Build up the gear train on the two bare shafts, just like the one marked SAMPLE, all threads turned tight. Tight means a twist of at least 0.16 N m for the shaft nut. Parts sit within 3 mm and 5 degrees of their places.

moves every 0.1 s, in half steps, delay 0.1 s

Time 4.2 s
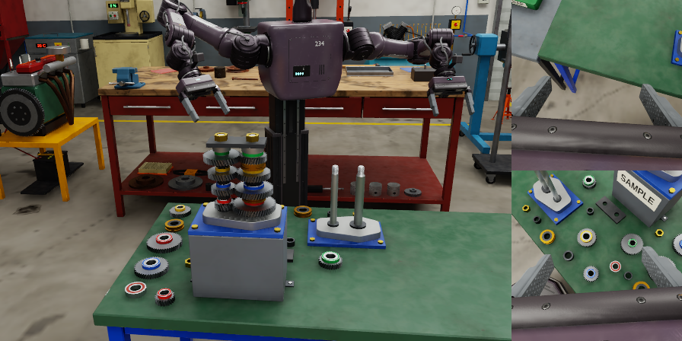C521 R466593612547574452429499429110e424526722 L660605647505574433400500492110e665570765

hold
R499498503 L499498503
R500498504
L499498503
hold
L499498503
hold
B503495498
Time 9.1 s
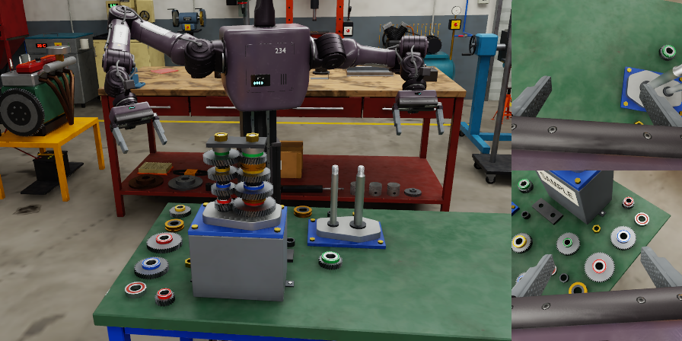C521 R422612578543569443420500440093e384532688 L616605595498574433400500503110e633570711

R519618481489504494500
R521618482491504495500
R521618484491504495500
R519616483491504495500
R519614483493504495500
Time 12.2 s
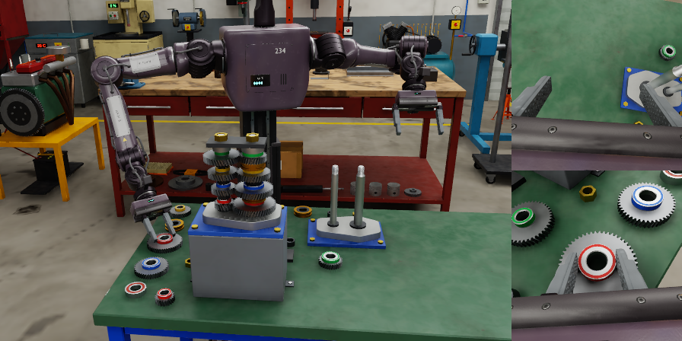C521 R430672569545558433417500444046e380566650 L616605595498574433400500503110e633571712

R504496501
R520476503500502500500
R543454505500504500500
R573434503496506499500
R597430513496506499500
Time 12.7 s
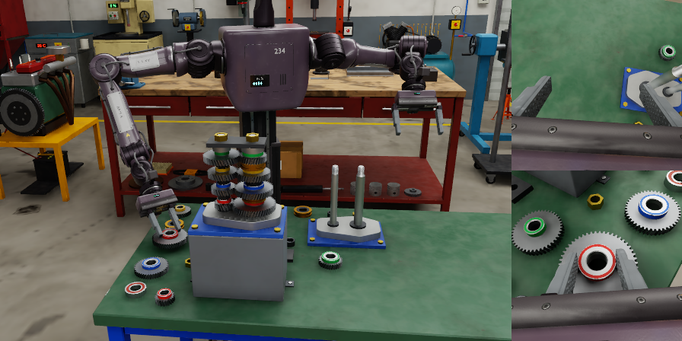C521 R439665570543559432415500447046e379563652 L616605595498574433400500503110e633571712

R610438520498506499500
R614446521499506497500
R615456522499504497500
R613460523499504497500e520542454
R612460527499506497500
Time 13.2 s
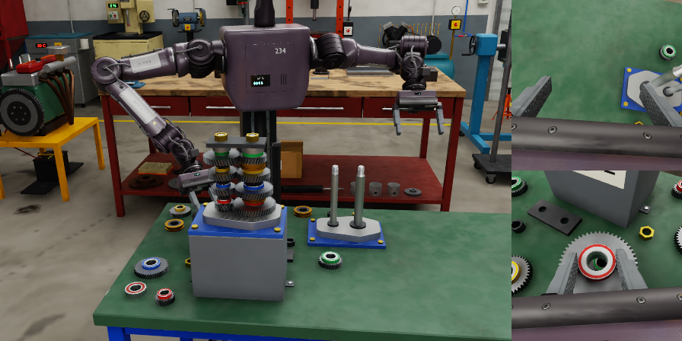C521 R470652575538560429412500452046e381569646 L616605595498574433400500503110e633571712

R612458525496506499500
R612458525498506499500
R611454522499506497500
R607446516499506497500
R603438509499506497500
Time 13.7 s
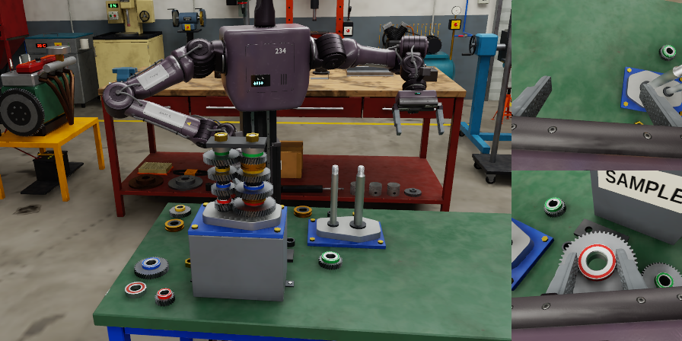C521 R500641580533559427409499458046e396587628 L616605595498574433400500503110e633571712

R596426498499506497500
R591420490498506499500
R584416483496506499500
R584416479497506497500
R589422476499506497500
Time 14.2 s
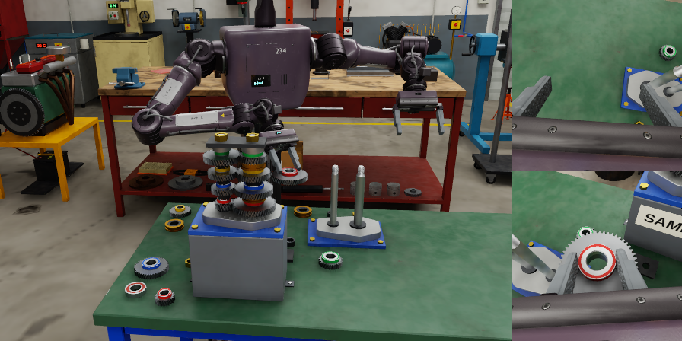C521 R526620576528559424406499465046e422605619 L617605595498574433400500503110e633571712

R598434481499506497500
R607448491497504497500
R612466501499502497500
R614486513498502499500
R611498522498502499500
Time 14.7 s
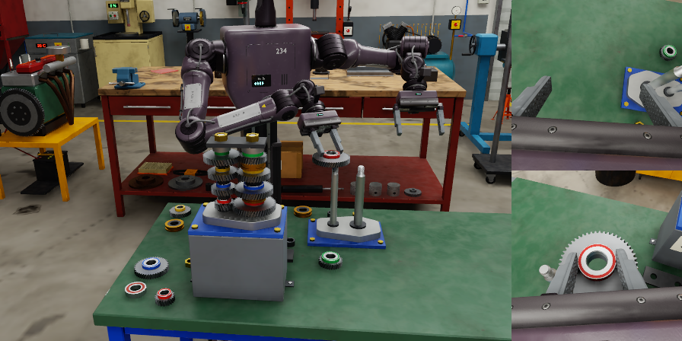C521 R556610574525559423405500469046e456605610 L617605595498574433400500503110e633571712

R591506524
R569508520499500497500
R536504513
hold
hold
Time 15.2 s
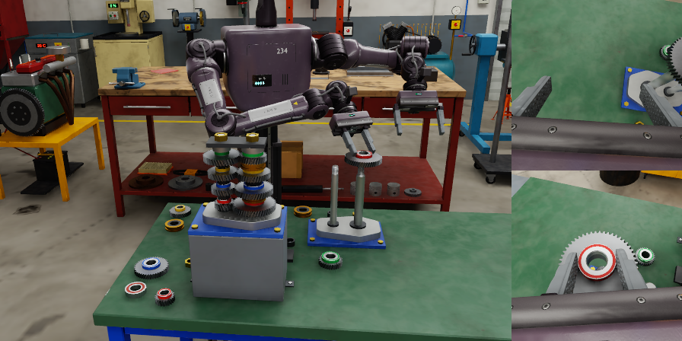C521 R573613577524559423405500470046e471602611 L617605595498574433400500503110e633571712

R495496502498500499500
hold
R498496506
R494504504
R490516503
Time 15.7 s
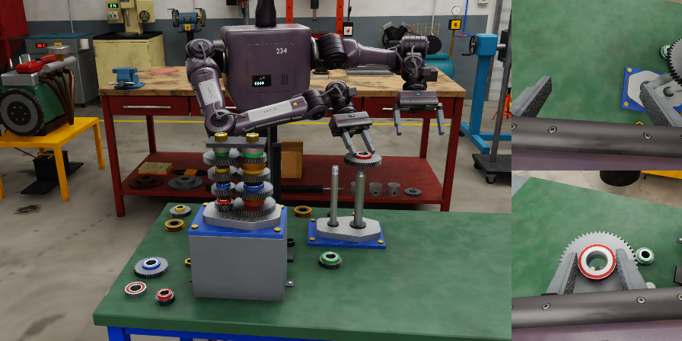C521 R572614577524559423405500470046e471602611 L617605595498574433400500503110e633571712

R491524501
R495528502498500499500
R497540503
R499554504
R497568503
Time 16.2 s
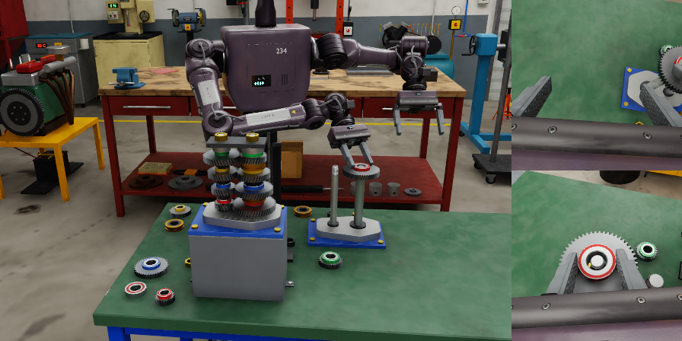C521 R572626577524559423405500470046e469602611 L617605595498574433400500503110e633571712

R497576503e502514511
R497582503e505518515
R497582503
R497580503
R497576503
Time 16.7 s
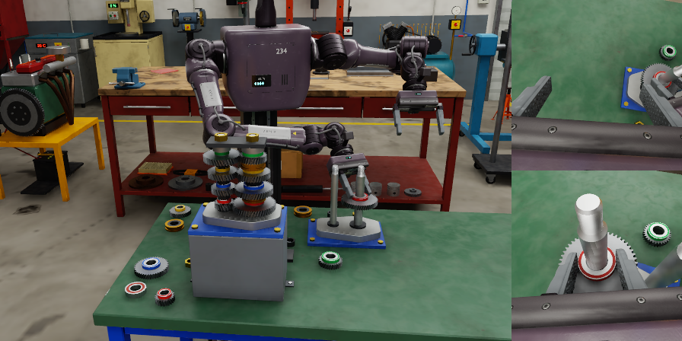C521 R572649577524559423405500470046e469606614 L617605595498574433400500503110e633571712

R497562503
R497542503
R497524503
R497514503500500500513
hold
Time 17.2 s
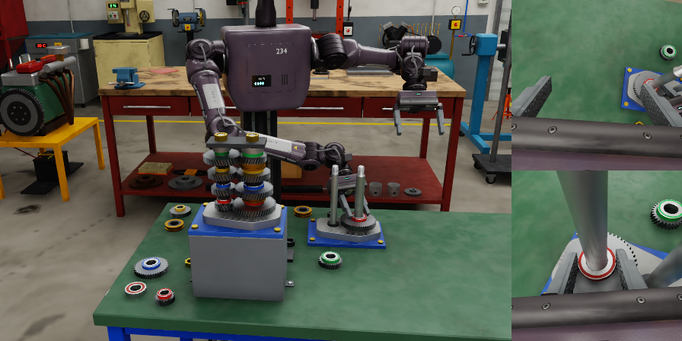C521 R572661577524559423405500470046e471608616 L617605595498574433400500503110e633571712

hold
hold
hold
hold
R496496505
R498480525498494499500
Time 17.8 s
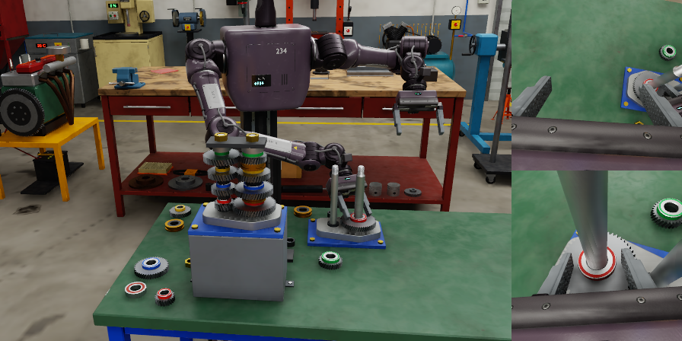C521 R572661577524559423405500470059e471608616 L617605595498574433400500503110e633571712

R493460549498488499500
R475442565500484500500
R455434569500480500500
R426438548500478500500
R403448521500480500500
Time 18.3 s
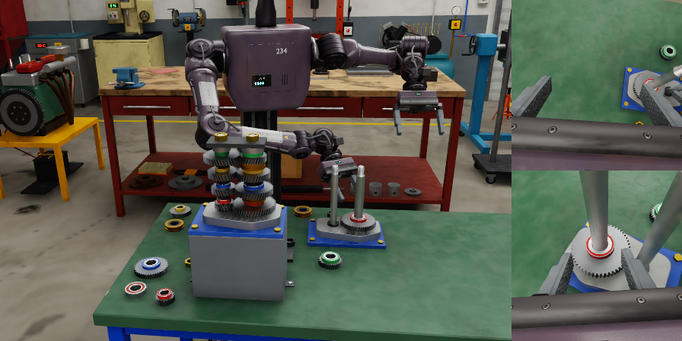C521 R565648592535558427410500456059e456602608 L617605595498574433400500503110e633571712

R391460496500482500500
R388474482500484500500e355486519
R387484473500488500500
R385492472500490500500
R384500474500490500500
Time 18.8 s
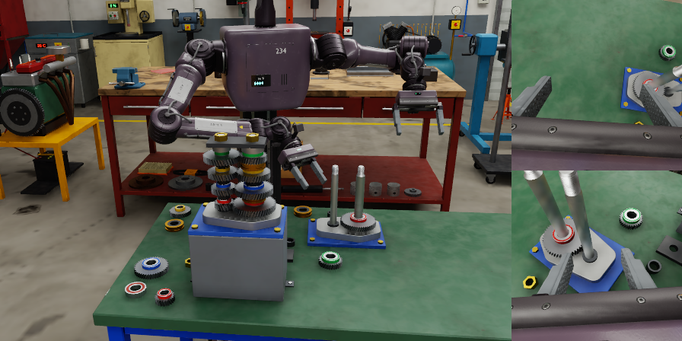C521 R535640588546559433417500444059e418595613 L616605595498574433400500503110e633571712

R385508478500492500500
R384514487500492500500
R382518497500494500521
R383524508500496500500
R385526515498496499500
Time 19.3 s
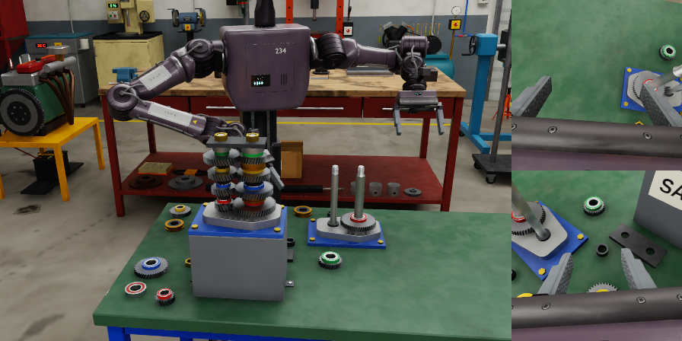C521 R503644584551559437422500438059e389579633 L616605595498574433400500503110e633571712

R386528521498496499500
R387530526
R388530528500498500500
R388530528
R389530527
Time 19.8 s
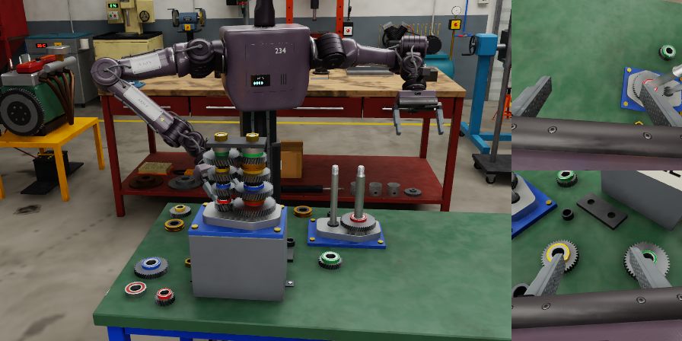C521 R472652591553558438424500435080e379562653 L616605595498574433400500503110e633571712

R388530524
R386528517500498500500
R389526514
R404522508e499484521
R427516504
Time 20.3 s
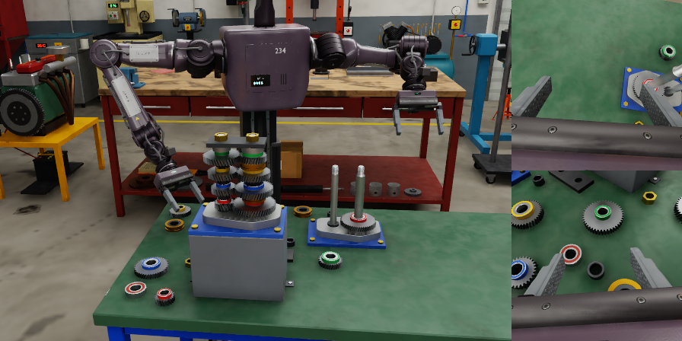C521 R441660596553559439424500434080e378552662 L616605595498574433400500503110e633571712

R461508501
R489502502
hold
hold
hold
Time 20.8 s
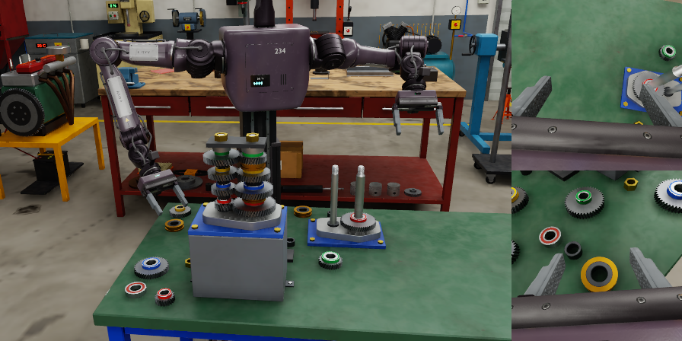C521 R434661596553558439424500435080e378551663 L616605595498574433400500503110e633571711

R499500502
hold
R501500503
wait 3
R499526502
R499552502
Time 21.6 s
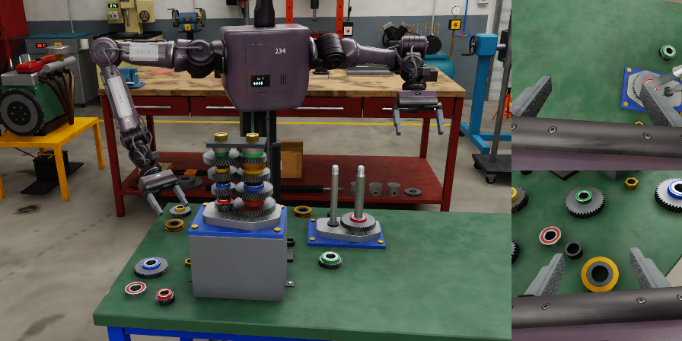C521 R434662596553558439424500435080e378553661 L616605595498574433400500503110e633571711

R500556500
R499546502500500500460
R499530504499500502460
R499514502499500502460
hold
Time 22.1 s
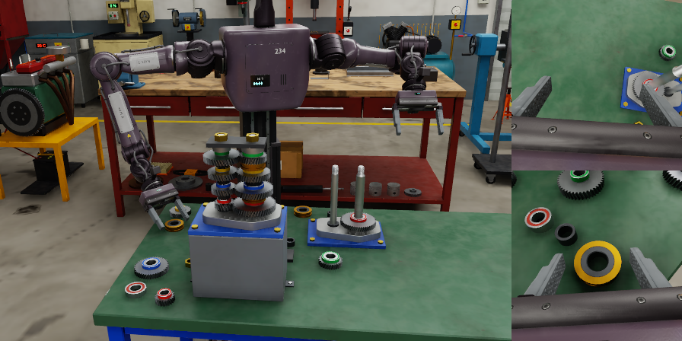C521 R434674596553559439425500434076e378562654 L616605595498574433400500503110e633571712

R499498502500500500460
R499498502500500500460
R499498502500500500490
R499498502500500500490
R504496501500502500490
R520478497500504500500
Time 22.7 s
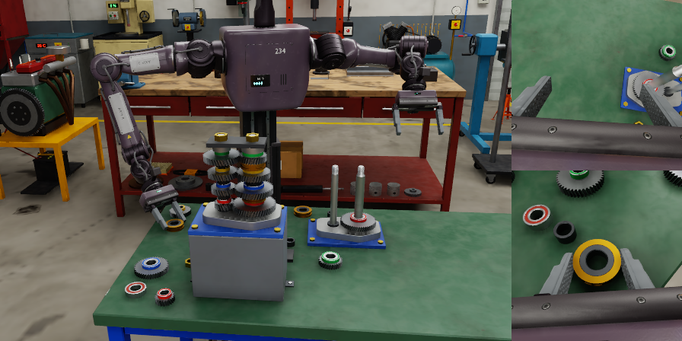C521 R434675596553559439424500435056e378562655 L616605595498574433400500503110e633571712

R543458492498506499500
R569444490498508499500
R590440485500510500500
R599442484500512500500
R603446483499510497500
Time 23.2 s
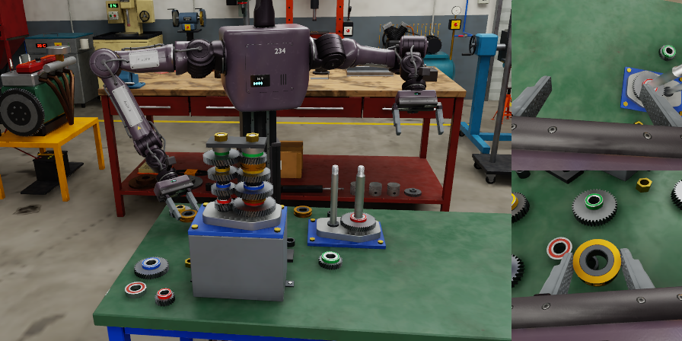C521 R451663592548559435419499441056e378561655 L616605595498574433400500503110e633571712

R603448483499510497500
R603450485500510500500
R603450485500510500500e525552441
R603450483498510499500
R601450483498510499500
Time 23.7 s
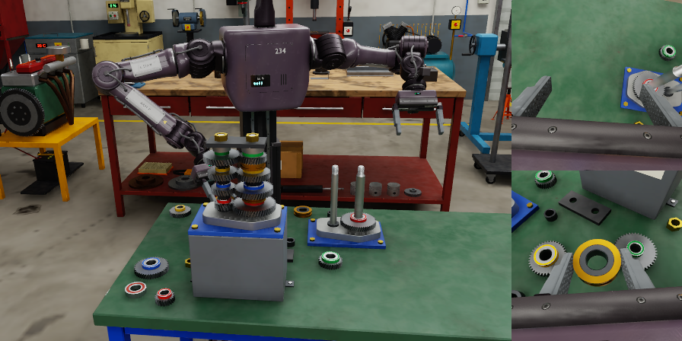C521 R480649587541559430414500449056e384574641 L616605595498574433400500503110e633570712

R602450487501510498500
R600448487500510500500
R598444486498510499500
R598442488498510499500
R597440490500510500500
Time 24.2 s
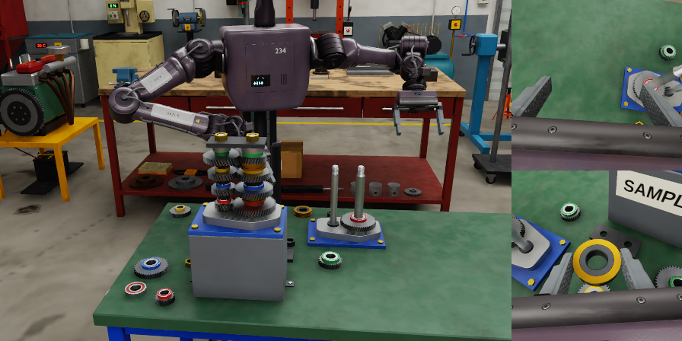C521 R505636583535559427410500457056e399588625 L616605595498574433400500503110e633571712

R595438489500510500500
R594440491499508497500
R596440492499508497500
R598444492498508499500
R602452493500506500500
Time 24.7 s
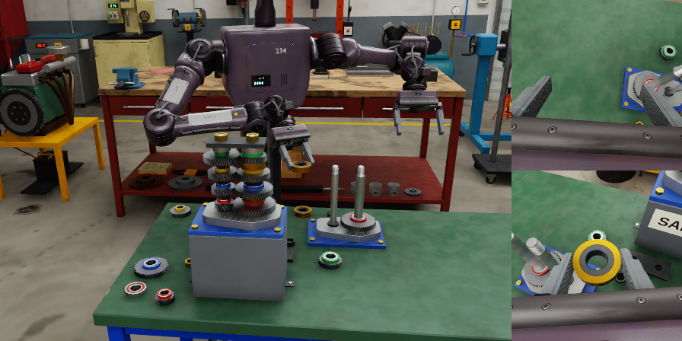C521 R535619579527559424406500466056e436602610 L617605595498574433400500503110e633571712

R606464495500506500500
R609482498499506497500
R609494498499504497500
R589508500498502499500
R567514502498502499500
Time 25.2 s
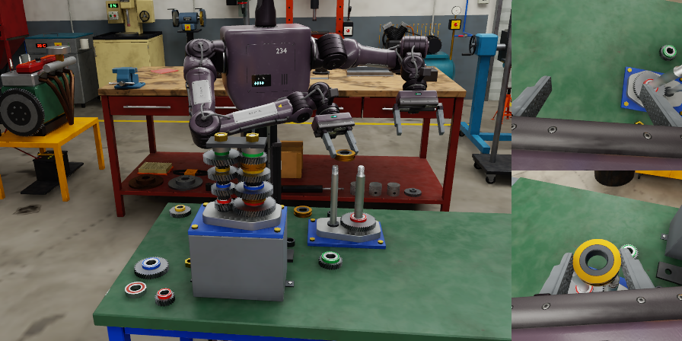C521 R566613577523559422404500472056e468601609 L617605595498574433400500503110e633571712

R534510501
R508502501
hold
hold
R497498503500500500500
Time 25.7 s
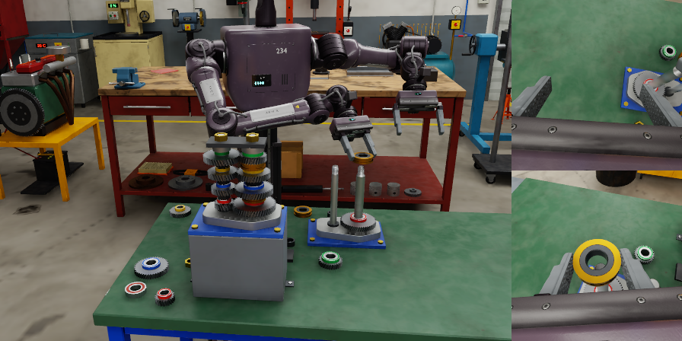C521 R572616577522558422404500473056e472600610 L616605595498574433400500503110e633571712

hold
R496504501
R494514500
R494524500
R496530501
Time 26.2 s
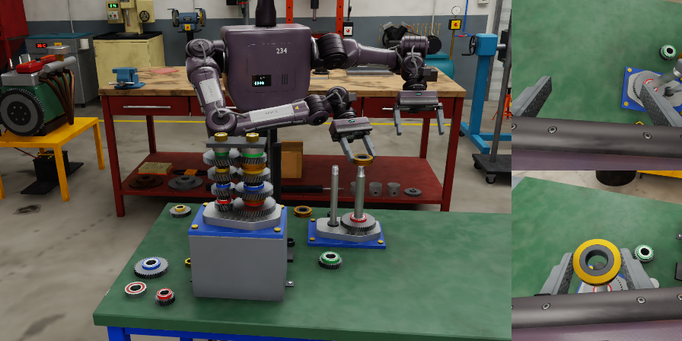C521 R572618577522559422404500473056e471601610 L617605595498574433400500503110e633571712

R496540501
R497556503
R499572504
R497584501
R497592503e508522520
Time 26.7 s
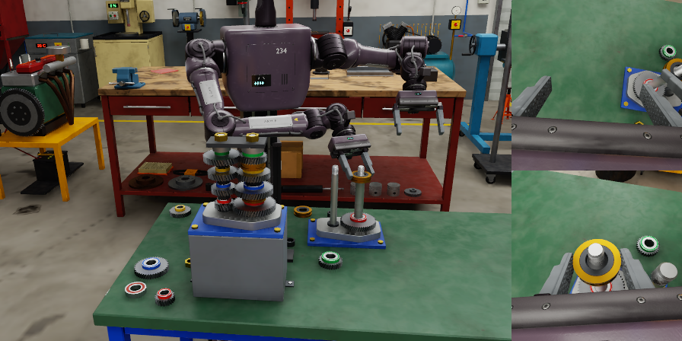C521 R572632577522558422404500473056e470603611 L617605595498574433400500503110e633571712

R497594503
R497582503
R497564503
R497540503
R497520503
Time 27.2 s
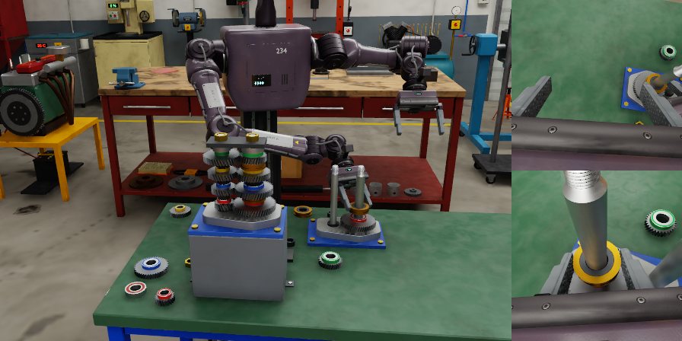C521 R572657577522558422404500473056e472608616 L617605595498574433400500503110e633571712

R497508501500500500514
hold
hold
hold
hold
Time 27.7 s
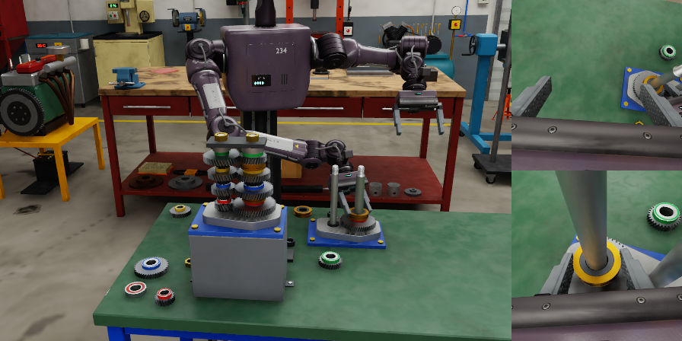C521 R572659577522559422404500473068e472608617 L617605595498574433400500503110e633571712

hold
R497488516
R494472540502500501500
R481458561504498501500
R455450573504496501500
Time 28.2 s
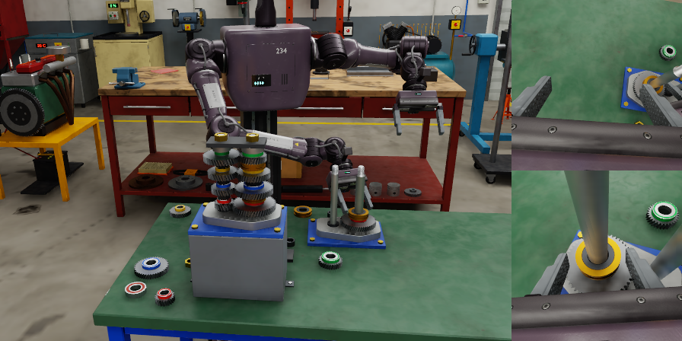C521 R571655583522559423404500472070e470607615 L617605595498574433400500503110e633571712

R422458559506496502500
R394480530506496502500
R380500502504498501500
R376510486504500501500
R378516478504500501500
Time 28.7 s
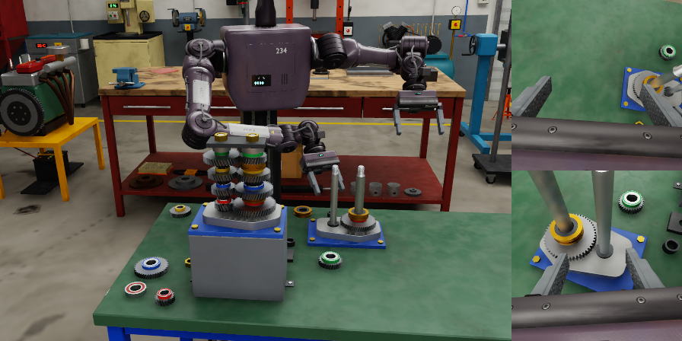C521 R546649592524563426405500469070e445600607 L616605595498574433400500503110e633571712

R380520473502498501500e383478512
R382520469502498501500
R383520465
R384520463502500501500
R384520461
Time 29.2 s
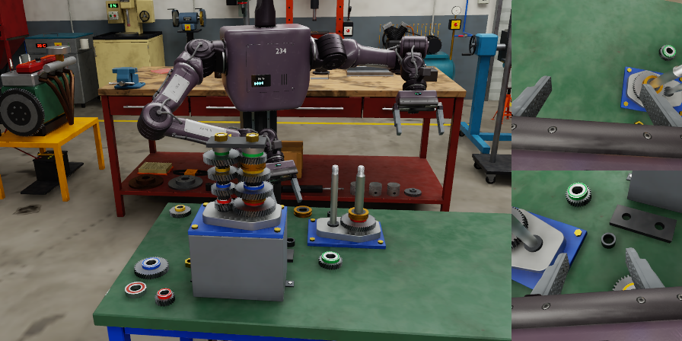C521 R517654584525565428405500468070e419594612 L617605595498574433400500503110e633571712

R385520459502498501500
R387518458
R388516456
R388514452502500501500
R388512450
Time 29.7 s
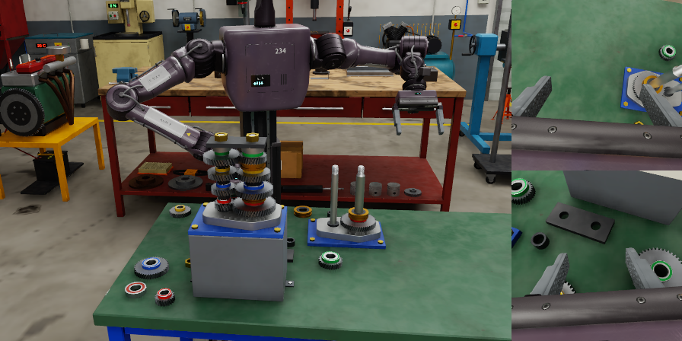C521 R483660571525566429406500466070e390580632 L616605595498574433400500503110e633571712

R389508448
R392504445500498500495
R393502441
R398496434502500501500
R403490428
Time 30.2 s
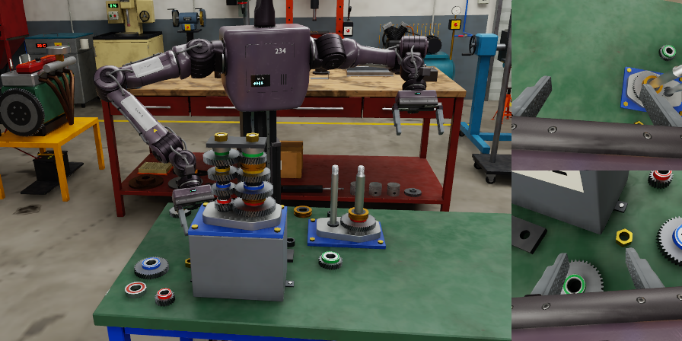C521 R453662555526567430406500466070e383570641 L616605595498574433400500503110e633571712

R414484419
R430478410499498502500
R456476397e522510455
R485480387502500501500e536516434
R511494383
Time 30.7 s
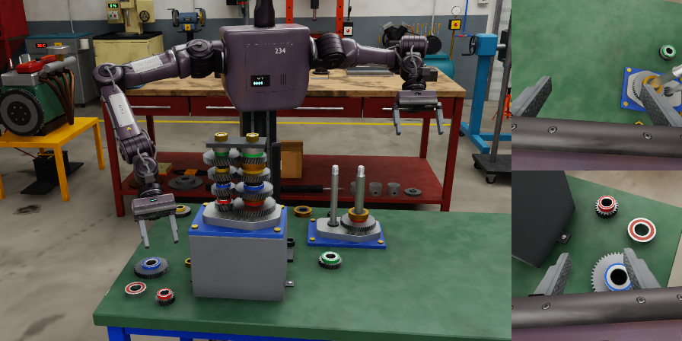C521 R434657529526568431406500465065e387571633 L616605595498574433400500503110e633571712

R529510387
R535518402
R530520421
R519516452
R509508482
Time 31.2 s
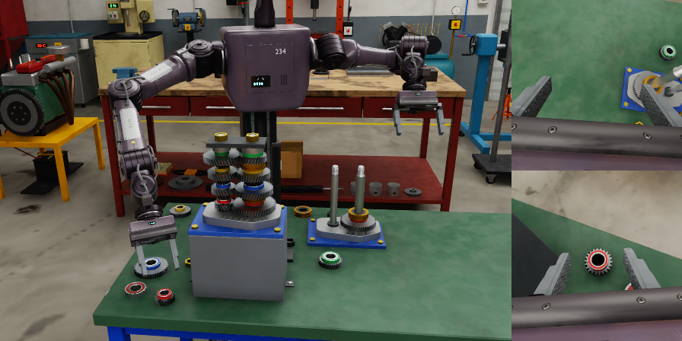C521 R442661502526568432406501465065e405579614 L616605595498574433400500503110e633571712

hold
hold
hold
hold
R501528503
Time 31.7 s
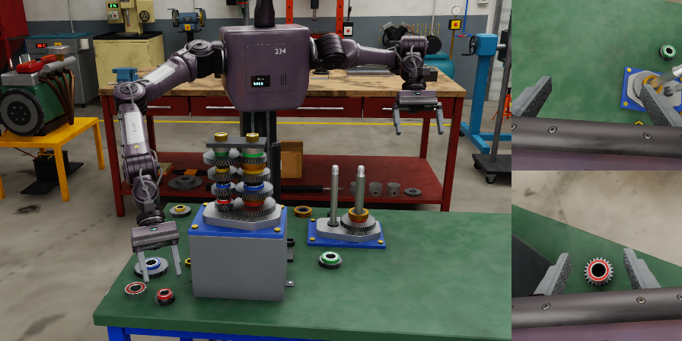C521 R442661501526568431406500465065e405580614 L616605595498574433400500503110e633571712

R501556503
R501558504
R499544504498500499460
R499528504500500500460
R499512502500500500460
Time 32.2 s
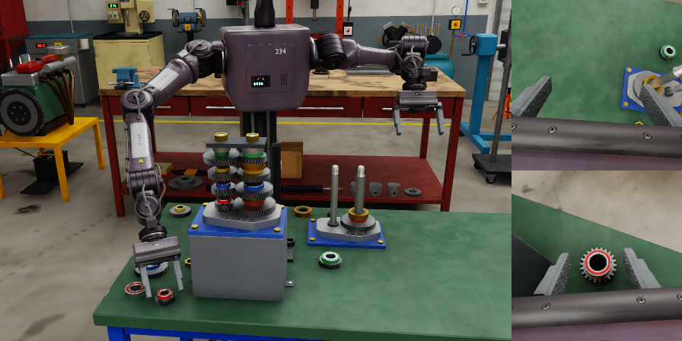C521 R442674501526568431406500465065e411587612 L616605595498574433400500503110e633571712

R499504502
hold
R499498502500500500460
R499498502500500500460
R499498502500500500490
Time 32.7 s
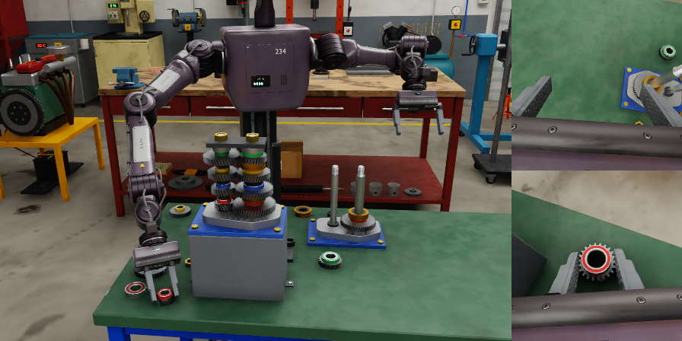C521 R442675501526568432406500465041e412587612 L616605595498574433400500503110e633571712

R498494506500498500490
R497480527500492500490
R497462552498484499500
R497450582498478499500
R501444600500474500500
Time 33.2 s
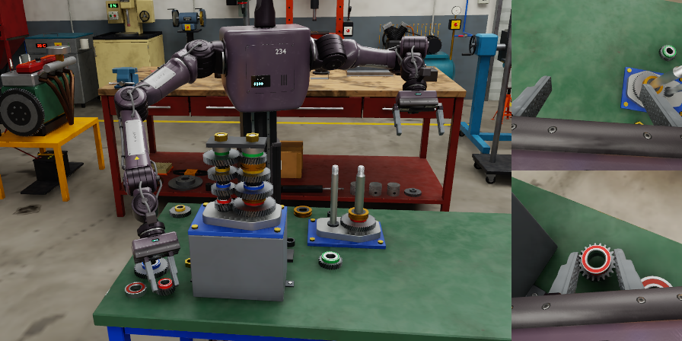C521 R442669511533568434411500455041e400581619 L616605595498574433400500503110e633571712

R509442607500472500500
R520442607500470500500
R529442605501468498500
R536442604501466498500
R548442599500464500500
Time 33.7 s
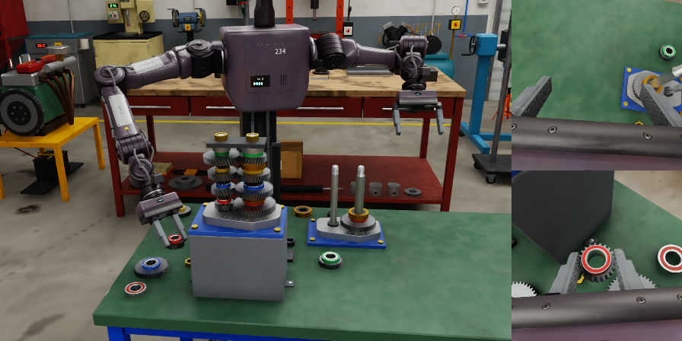C521 R447653540550568446427500432041e384568638 L616605595498574433400500503110e633571712

R558440595500462500500
R569438586501460498500
R579440577501460498500
R587440565500460500500
R595440555500460500500
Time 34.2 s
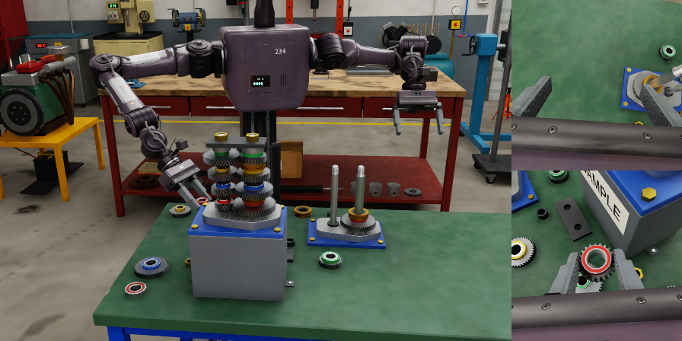C521 R466638562565568467456500410041e381563644 L616605595498574433400500503110e633571712

R602442549500462500500e517502459
R602446542500464500500e524500445
R604450537500468500500
R605454533500470500500
R608460532501474498500
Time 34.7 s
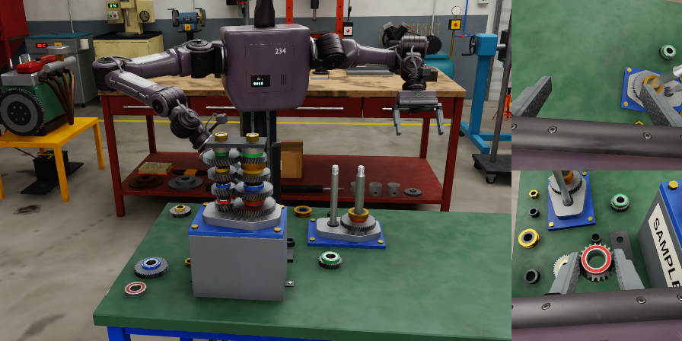C521 R495624573572569490487500401041e389564629 L616605595498574433400500503110e633571712

R609464528501476498500
R610470524498478499500
R612476520498480499500
R612482518500482500500e588496425
R612486514500484500500
